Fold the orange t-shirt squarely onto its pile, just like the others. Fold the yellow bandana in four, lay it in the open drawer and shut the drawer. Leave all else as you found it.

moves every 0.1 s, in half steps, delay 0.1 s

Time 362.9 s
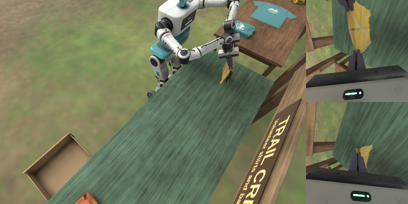C559 R658734466547586479420551531003e557696458 L671734503546586480419550531003e665674587

R517508479495522489500 L546508466494522487500
R517510479495522489500e506500504 L545508464493522490500
R517510479495520489500e509500505 L545510464495522489500
R518510481496520491500 L543512465495520489500
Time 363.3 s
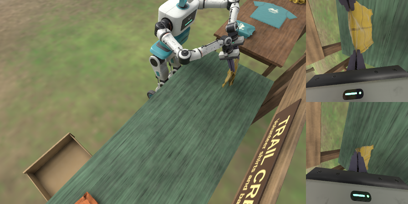C559 R662737462549581468431559541003e559697460 L681736495549581469430558541003e667677589

R514512483499518492500 L537510470496518491500
R510510489499514492500 L530508475497514493500
R507506492498510495500 L521506484498510495500
R504504494498506496500 L511504491498506496500
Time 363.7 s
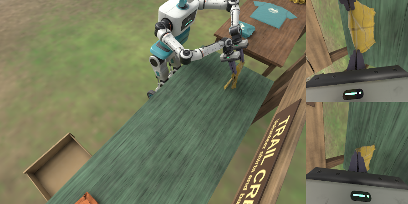C559 R665739459550577461440564548003e561698461 L689739489550578461439563548003e667680589

hold
L502500499
hold
hold
